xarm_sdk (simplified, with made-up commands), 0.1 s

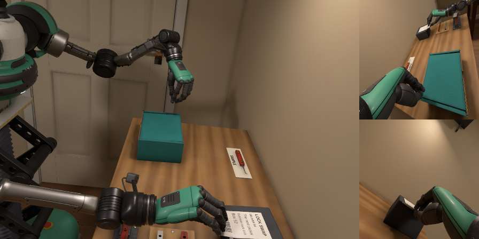R 702 -424 84, 82 3 -58, 57 3 82, 0, tips 15 41 124, 21 53 125, 4 54 125, -13 51 122, -28 51 110. L 596 85 141, -8 -1 -100, -65 76 5, 0, tips 12 -42 122, 22 -48 125, 4 -50 126, -13 -51 122, -28 -53 110. Base. Camera 566 -893 532, 5 90 -43, 99 0 12
right.set_servo_cartesian([702.0, -424.3, 83.7, 125.1, 0.5, 92.6])
right.set_gripper_position(0)
right.move_thumb(15.4, 40.8, 123.9)
right.move_index(20.8, 53.4, 125.3)
right.move_middle(3.8, 54.1, 125.1)
right.move_ring(-12.6, 51.4, 122.0)
right.move_little(-27.6, 50.7, 109.7)
left.set_servo_cartesian([595.9, 85.4, 141.4, 177.4, -3.9, -139.0])
left.set_gripper_position(0)
left.move_thumb(12.5, -42.2, 122.2)
left.move_index(22.0, -48.2, 124.9)
left.move_middle(4.1, -50.5, 125.7)
left.move_ring(-12.6, -50.9, 121.8)
left.move_little(-27.7, -53.2, 109.6)
base.move(0.0, 0.0, 0.0)

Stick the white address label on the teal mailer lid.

right.set_servo_cartesian([704.4, -424.2, 98.4, 125.4, 0.3, 92.6])
right.move_thumb(17.2, 56.0, 117.6)
right.move_index(20.3, 44.5, 121.6)
right.move_middle(4.2, 49.9, 123.1)
right.move_ring(-12.0, 48.1, 120.8)
right.move_little(-27.0, 49.7, 109.6)
left.set_servo_cartesian([596.5, 84.9, 141.3, 177.4, -3.9, -139.0])
left.move_thumb(13.5, -43.3, 122.1)
left.move_index(22.8, -50.3, 125.4)
left.move_middle(3.9, -49.2, 125.0)
left.move_ring(-12.6, -51.4, 121.7)
base.move(0.2, 0.0, 0.0)
